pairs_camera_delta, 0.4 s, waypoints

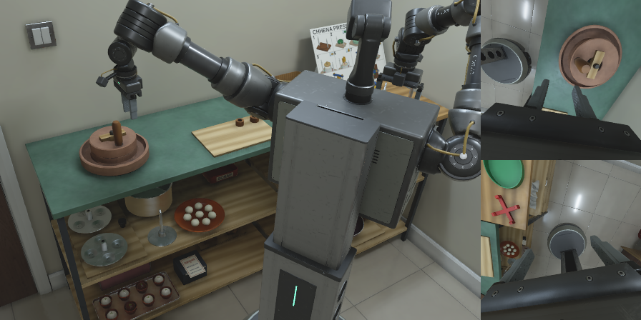R 500 -186 1479, -3 82 58, 85 32 -41, 110. L -353 -155 1464, -3 82 58, -56 -49 66, 46. Camera 961, 3 -82 -58

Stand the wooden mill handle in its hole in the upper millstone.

done
